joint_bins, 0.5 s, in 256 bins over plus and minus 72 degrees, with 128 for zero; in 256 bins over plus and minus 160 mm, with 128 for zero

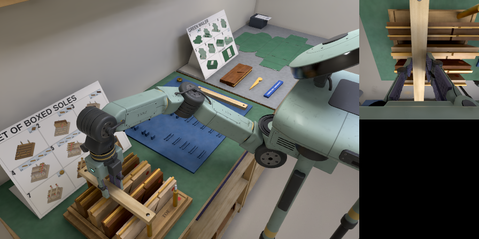R joints -22 118 -84 65 -66 107 91, 525 492 162, 0 -1 -100, 1 -100 1, 29. Torso joints 601. Base. Camera 92 779 831, 44 -63 -64, -80 -59 3

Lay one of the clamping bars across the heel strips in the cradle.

129 127 128 131 128 126 129 40 128 128 128 128
